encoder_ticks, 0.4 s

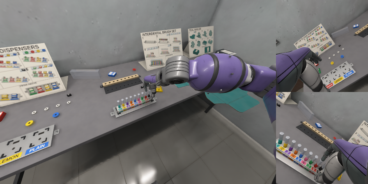R joints 95 73 -67 135 48 -74 64, 466 -232 99, 3 0 -100, 100 0 3, 25, tips 15 19 124, 15 75 124, 6 43 74, -10 40 66. L joints 122 93 -46 125 96 -94 33, 378 359 323, 0 0 -100, -100 0 0, 96, tips 15 12 123, 21 -106 124, 4 -106 125, -13 -107 122. Torso joints 339. Base. Head -25 45. Camera 183 -34 442, 64 -31 -70, -43 -90 0
3126,2883,1287,3586,2593,1208,2777,25,15,19,124,15,75,124,6,43,74,-10,40,66,3439,3109,1526,3472,3135,973,2423,96,15,12,123,21,-106,124,4,-106,125,-13,-107,122,339,0,0,2048,1758,2555

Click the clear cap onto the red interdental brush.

3108,2886,1274,3577,2587,1220,2774,25,15,19,124,15,75,126,6,44,74,-10,40,65,3439,3102,1527,3471,3133,969,2426,96,15,12,123,21,-106,124,4,-106,125,-13,-107,122,338,0,0,2048,1759,2555
